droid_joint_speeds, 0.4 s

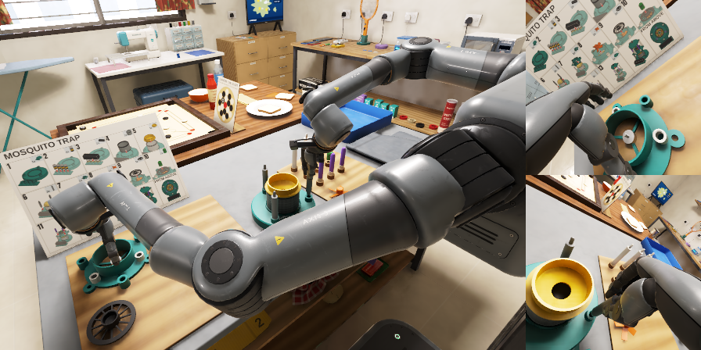R joints 91 26 -83 97 -120 99 -60, 470 61 135, 1 0 -100, 86 -51 1, 9, tips 17 33 124, 24 58 125, 6 58 125, -13 42 57. L joints 27 65 -15 63 74 -55 -14, 617 601 78, -1 0 -100, -100 1 1, 96, tips 17 23 117, 30 -116 118, 6 -117 119, -19 -117 115. Torso joints 603. Base. Camera -22 574 598, 68 -48 -55, -60 -80 -4

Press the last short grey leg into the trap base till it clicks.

[-0.01, 0.00, -0.01, -0.01, -0.01, -0.01, 0.00, 1.00, 0.000, 0.000, 0.000, 0.000, 0.000, 0.000, 0.000, 0.000, 0.000, 0.000, 0.000, 0.000, 0.01, 0.00, 0.00, -0.01, 0.00, 0.00, 0.00, 0.00, 0.000, 0.000, 0.000, 0.000, 0.000, 0.000, 0.000, 0.000, 0.000, 0.000, 0.000, 0.000, 0.000, 0.000, 0.000, 0.000]
